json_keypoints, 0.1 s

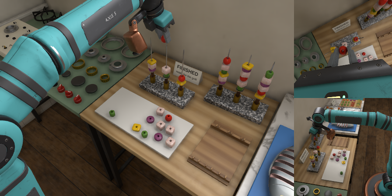R 748 -11 288, 34 -10 -94, -29 -96 0, 27. Camera 120 -371 737, 55 41 -73, 54 -84 -6
{"arm": {"points": [707.4, 1.2, 400.6, 754.5, 11.3, 288.2, 740.9, -33.8, 288.3]}}

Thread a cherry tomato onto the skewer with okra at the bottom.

{"arm": {"points": [715.9, -1.2, 398.1, 763.7, 7.8, 286.1, 750.4, -36.1, 286.2]}}
